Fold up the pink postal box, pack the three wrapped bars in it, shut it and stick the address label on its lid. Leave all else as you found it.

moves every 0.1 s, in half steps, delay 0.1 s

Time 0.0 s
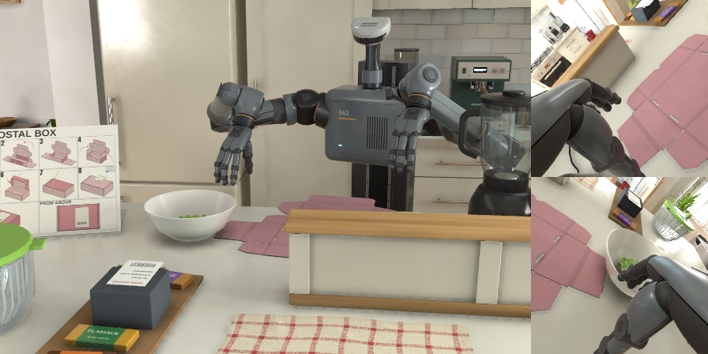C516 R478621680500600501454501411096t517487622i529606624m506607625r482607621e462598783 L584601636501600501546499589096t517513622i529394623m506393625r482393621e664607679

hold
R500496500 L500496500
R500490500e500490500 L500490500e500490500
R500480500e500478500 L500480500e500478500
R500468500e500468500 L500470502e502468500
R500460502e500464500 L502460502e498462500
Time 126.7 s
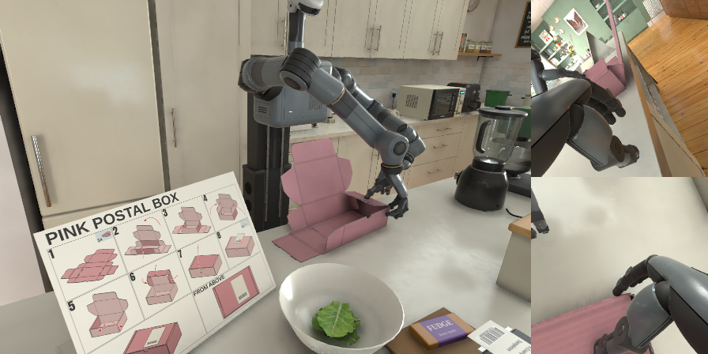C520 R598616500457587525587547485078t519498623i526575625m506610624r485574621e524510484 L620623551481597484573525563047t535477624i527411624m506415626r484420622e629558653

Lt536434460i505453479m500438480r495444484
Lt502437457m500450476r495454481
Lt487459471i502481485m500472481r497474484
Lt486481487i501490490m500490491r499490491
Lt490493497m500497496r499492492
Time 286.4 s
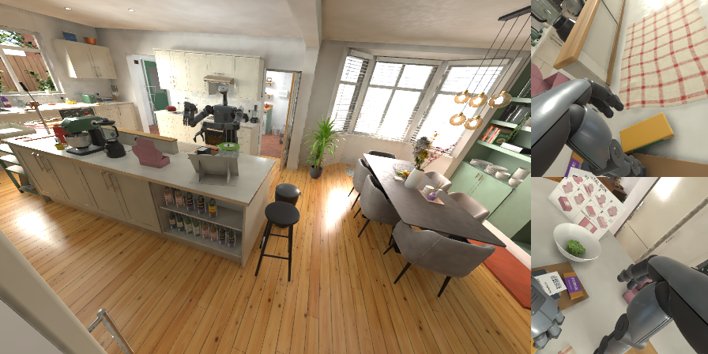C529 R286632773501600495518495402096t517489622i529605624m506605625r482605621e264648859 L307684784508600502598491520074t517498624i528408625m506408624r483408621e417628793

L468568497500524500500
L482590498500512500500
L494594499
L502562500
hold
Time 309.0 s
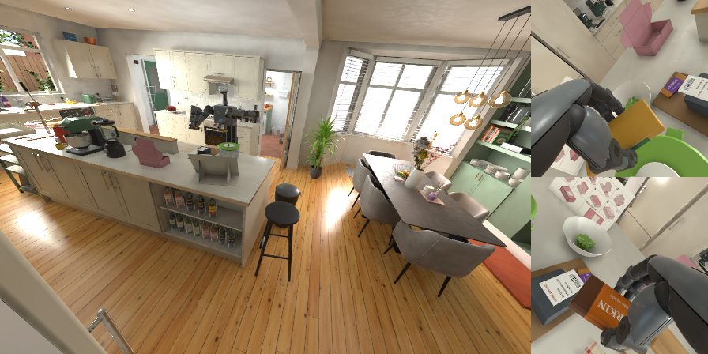C529 R295638776500600500512500401050t516510623i526577624m506577625r485577621e266650859 L388632746500600500564500577049t516486623i526421625m506421624r485421621e477595817

R443456485500490500500e464452497 Li501508499r499501500
R478482496 Li501507499r499502500
Lt502485498i501507499r499502500
Li501507499r499502500
Li501508499r499502500
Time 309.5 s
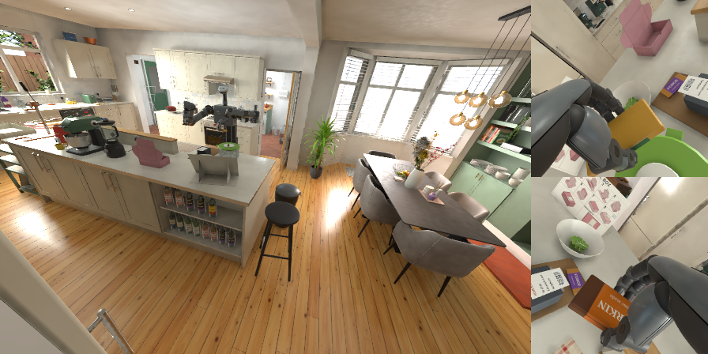C529 R286631773500600500518500402050t516510623i526577624m506577625r485577621e261644859 L388632747500600500564500577049t517486623i526421625m506421624r485421621e477594817

Li501508499r499502500
Li501508499r499502500
R500502502 Li501508499r499502500
Rt502516499r500499500 Li501508499r499502500
Li501508499r499502500
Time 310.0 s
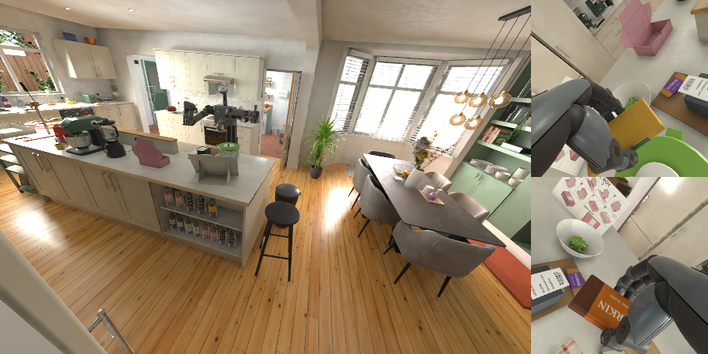C529 R286632773500600500518500402050t516510623i526577624m506577625r485577621e261645859 L387632747500600500564500577049t517486623i526421625m506421624r485422621e477595817

Li501508499r499502500
Li501508499r499502500
Li501508499r499502500
Li501508499r499502500e499526494
Li501508500r499502500e495552488
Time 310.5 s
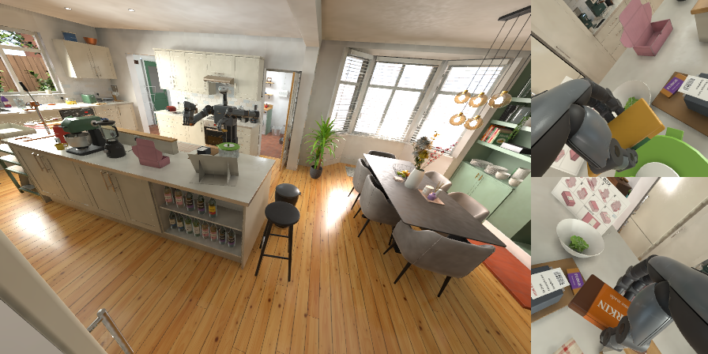C529 R286632773500600500518500402050t517510624i526577624m506577625r485577621e261644859 L387631747500600499564500577049t517486623i526421624m506421624r485422621e477597817

Li501508500r499502500e493564485
Li501508499r499502500e489566487
Li501508499r499502499e481572484
Li501508499r499502499e473582484
Li501508499r499502500e467582485
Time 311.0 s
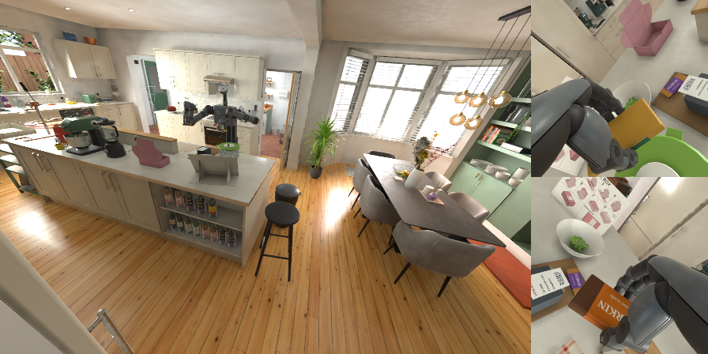C529 R286632773500600500518500402050t517510624i526577624m506577625r485577621e261644859 L388631747500600500564500577049t517486623i526421625m506421624r485422621e473616813

R500500500 L500498500i501508499r499501500e459580484
Li501508499r499501500e451580486
Li501508499r499502500e443578489
Li501508499r499502500e435574490
Li501508499r499502500e428568492
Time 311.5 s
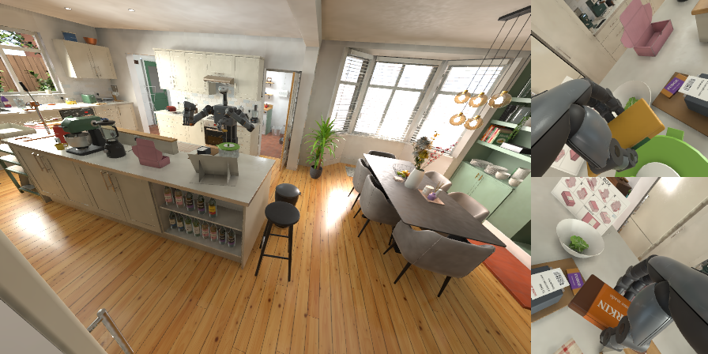C529 R286632773500600500518500402050t517510624i526577624m506577625r485577621e261644859 L388631746500600500564500577049t517486623i526421625m506421624r485422621e459638810

Lt501485498i501508499r499502500e424562495
Li501508499r499502500e420554497
L500500500i501508499r499502500e416546499
Li501508499r499502500e414538501
Li501508499r499502500e411530502
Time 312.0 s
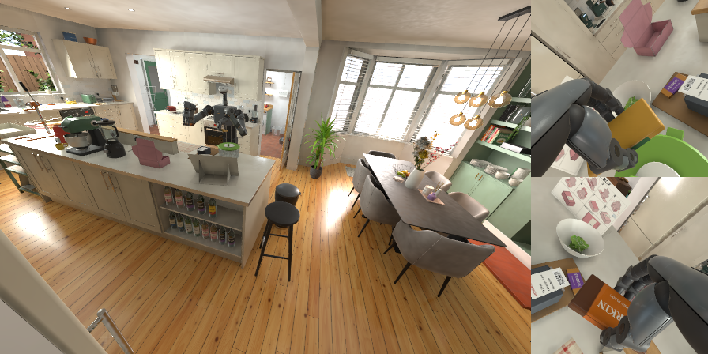C529 R286632773500600500518500402050t517510624i526577624m506577625r485577621e261645859 L388632746500600500564500577049t517486623i526421624m506421624r485422621e436653809

Li501508500r499502500e419520503
Li501508500r499502499e452510502
Li501508499r499502499
Li501508499r499502500
L502498500500498500500i501508499r499501500
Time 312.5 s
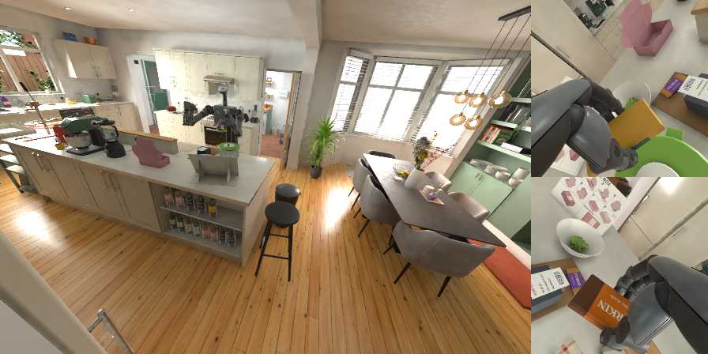C529 R286632773500600500518500402050t517510624i526577624m506577625r485577621e261645859 L388632747500600500564500577049t517486623i526421625m506421624r485422621e425655810

Li501508499r499501500
Li501508499r499502500 B500500501
Li501508499r499502500 B499500505
Li501508499r499502500 B497500511
Lt500485498i501508499r499502500 B495500519
